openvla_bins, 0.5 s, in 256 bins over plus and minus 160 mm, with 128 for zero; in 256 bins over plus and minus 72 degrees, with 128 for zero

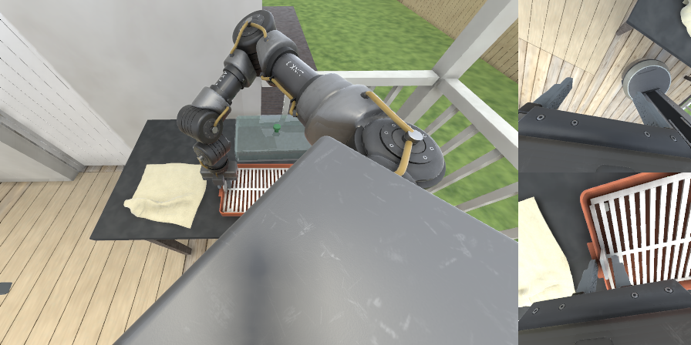R -128 46 642, -1 54 84, 100 1 0, 26. L -575 246 336, 0 53 85, 96 -23 15, 110. Base. Camera 616, 0 -54 -84

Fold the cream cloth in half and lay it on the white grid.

125 114 107 128 128 128 68 130 127 131 128 126 125 223 128 128 128
